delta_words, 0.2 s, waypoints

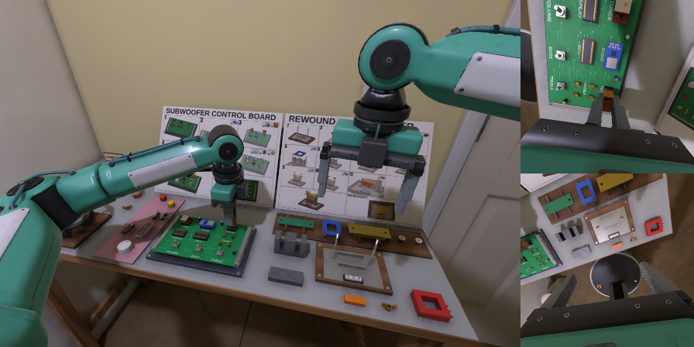R 164 232 324, 0 100 0, 92 0 -38, 110. L -77 414 485, 0 100 0, 22 0 98, 15. Base. Camera 477, 0 50 87, 100 0 0

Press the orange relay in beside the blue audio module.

R right 0 tipaway 0 L right 1 down 4 tipaway 0 close 15 B500500500
